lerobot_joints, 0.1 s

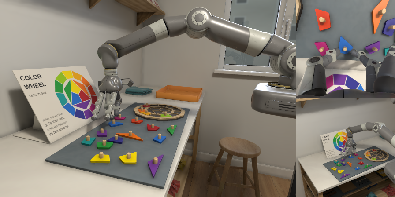R joints -16 64 17 53 -37 82 -102, 706 299 67, -9 1 -100, -30 95 4, 32, tips 0 -29 176, 30 125 157, 0 27 178, -30 123 159. Torso joints 711. Camera 121 934 341, 52 -82 -23, -84 -54 4
{"j1.pos": -16.0, "j2.pos": 64.0, "j3.pos": 17.3, "j4.pos": 52.7, "j5.pos": -37.0, "j6.pos": 82.4, "j7.pos": -101.9, "grip.pos": 21, "thumb_x.pos": 0.0, "thumb_y.pos": -28.5, "thumb_z.pos": 175.9, "index_x.pos": 30.3, "index_y.pos": 124.5, "index_z.pos": 157.2, "middle_x.pos": 0.0, "middle_y.pos": 26.7, "middle_z.pos": 178.1, "ring_x.pos": -30.3, "ring_y.pos": 122.9, "ring_z.pos": 158.6, "t1.pos": 711.3}

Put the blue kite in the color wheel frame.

{"j1.pos": -16.0, "j2.pos": 65.0, "j3.pos": 17.3, "j4.pos": 52.4, "j5.pos": -36.9, "j6.pos": 81.7, "j7.pos": -101.6, "grip.pos": 15, "thumb_x.pos": 0.0, "thumb_y.pos": -23.5, "thumb_z.pos": 175.9, "index_x.pos": 30.3, "index_y.pos": 124.6, "index_z.pos": 157.4, "middle_x.pos": 0.0, "middle_y.pos": 21.7, "middle_z.pos": 178.1, "ring_x.pos": -30.3, "ring_y.pos": 124.6, "ring_z.pos": 157.1, "t1.pos": 711.3}
